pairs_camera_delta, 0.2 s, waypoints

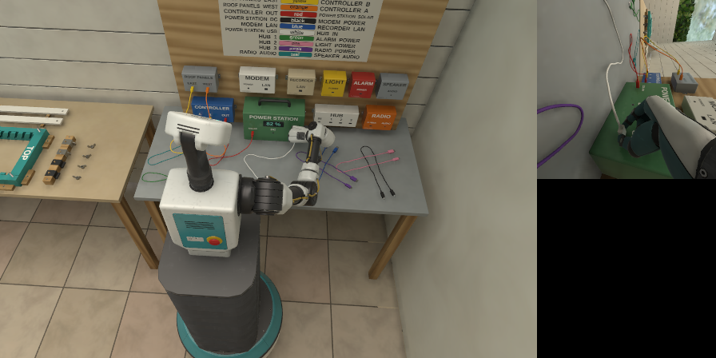R 124 -204 1762, -7 -19 98, -100 -1 -8, 3, tips 15 34 124, 16 59 126, 6 45 63, -10 43 56, -22 42 51. Base. Camera 2168, 1 -60 -80

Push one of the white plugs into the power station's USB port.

position x=+0 y=-9 z=+5 rotation rx=+0.3 ry=-0.2 rz=-0.3 grip=-3 thumb thumb_x=+3 thumb_y=+30 thumb_z=-14 index index_x=+5 index_y=-32 index_z=-16 middle middle_x=+0 middle_y=+0 middle_z=+0 ring ring_x=+0 ring_y=-1 ring_z=+0 little little_x=+1 little_y=-1 little_z=+1 | base forward=+0 left=+0 turn_left=+0.0
